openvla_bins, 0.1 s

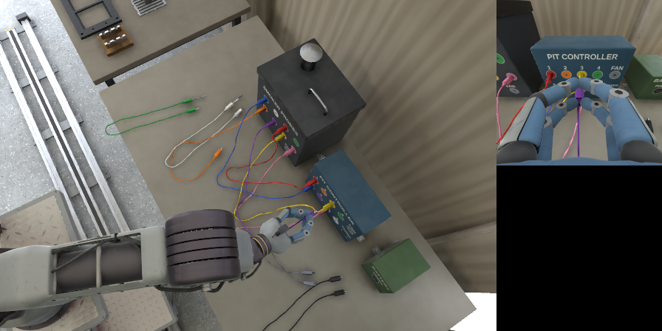R 161 151 1022, 79 -37 50, 55 79 -28, 0, tips 19 -6 145, 18 5 144, -18 9 146, -18 -10 146. Base. Camera 1175, 0 -32 -95

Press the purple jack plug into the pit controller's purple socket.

130 121 142 128 128 130 0 128 128 128 128 128 128 128 128 128 128 128 128 128 128 128
